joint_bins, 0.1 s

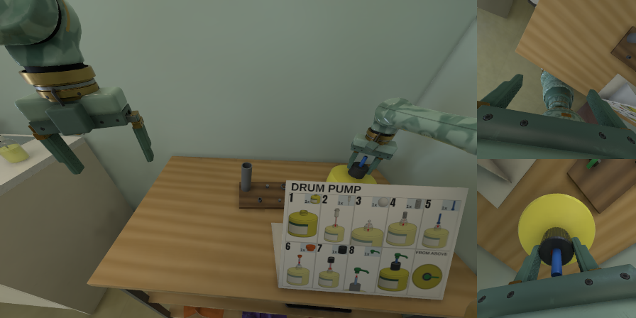R joints 115 75 -115 72 128 -101 76, 462 -589 157, -1 0 -100, 76 65 -1, 51. L joints 139 30 -108 97 160 -109 97, 458 129 363, 0 0 -100, 0 -100 0, 110. Torso joints 298. Base. Camera 164 -26 547, 76 -23 -61, -29 -96 0

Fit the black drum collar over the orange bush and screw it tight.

128 128 128 129 127 128 129 108 128 128 128 128 128 128 128 255 128 128 128 128
